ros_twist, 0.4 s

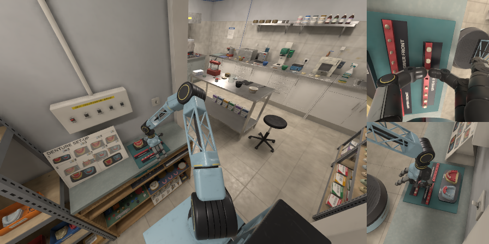R 700 -33 21, -13 -4 -99, -99 -8 14, 2, tips 0 -14 158, 30 110 169, 0 11 160, -30 108 169. Camera 10 155 915, 63 -44 -64, -57 -82 0

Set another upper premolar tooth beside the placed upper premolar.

twist: {linear: {x: 0.000, y: 0.000, z: 0.017}, angular: {x: 0.00, y: 0.00, z: 0.00}}
gripper: {position: 0.000}
thumb: {thumb_x: 0.000, thumb_y: 0.000, thumb_z: 0.000}
index: {index_x: 0.000, index_y: -0.011, index_z: 0.007}
middle: {middle_x: 0.000, middle_y: 0.000, middle_z: 0.000}
ring: {ring_x: 0.000, ring_y: -0.024, ring_z: 0.013}
